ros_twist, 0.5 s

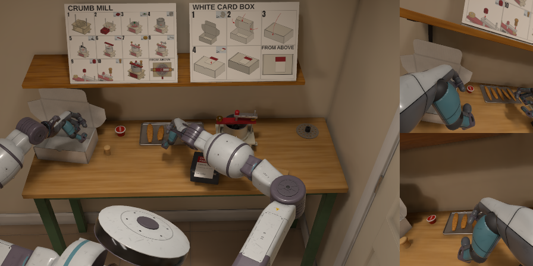R 865 246 946, -5 61 -79, 99 14 5, 23, tips 24 28 134, 25 89 135, 9 55 92. L 703 523 1043, 35 -61 -71, -87 -50 0, 22, tips 24 -29 133, 25 -88 135, 9 -54 93. Base. Camera -400 -335 2303, 69 23 -69, 32 -95 1

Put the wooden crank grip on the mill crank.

right_twist: {linear: {x: -0.075, y: 0.210, z: -0.093}, angular: {x: 0.13, y: 0.04, z: 0.01}}
right_gripper: {position: 0.024}
right_thumb: {thumb_x: 0.000, thumb_y: 0.000, thumb_z: 0.000}
right_index: {index_x: 0.000, index_y: 0.000, index_z: 0.000}
right_middle: {middle_x: 0.000, middle_y: 0.000, middle_z: 0.000}
left_twist: {linear: {x: 0.000, y: 0.000, z: 0.000}, angular: {x: 0.00, y: 0.00, z: 0.00}}
left_gripper: {position: 0.022}
left_thumb: {thumb_x: 0.000, thumb_y: 0.000, thumb_z: 0.000}
left_index: {index_x: 0.000, index_y: 0.000, index_z: 0.000}
left_middle: {middle_x: 0.000, middle_y: 0.000, middle_z: 0.000}
cmd_vel: {linear: {x: 0.000, y: 0.000}, angular: {z: 0.000}}
